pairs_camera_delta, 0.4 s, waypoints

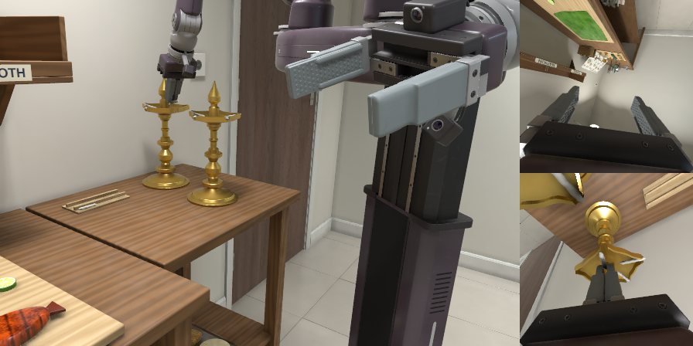R -255 -219 1196, -31 76 58, -79 13 -59, 6. L 59 -60 313, -87 37 -32, 46 39 -80, 94. Base. Camera 403, 5 -96 -28

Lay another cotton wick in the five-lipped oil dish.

R: position x=-7 y=+19 z=+8 rotation rx=+0.1 ry=+0.3 rz=-0.2 grip=-6 | L: position x=-1 y=+0 z=+0 rotation rx=+0.1 ry=+0.0 rz=+0.0 | base forward=+0 left=+0 turn_left=+0.0
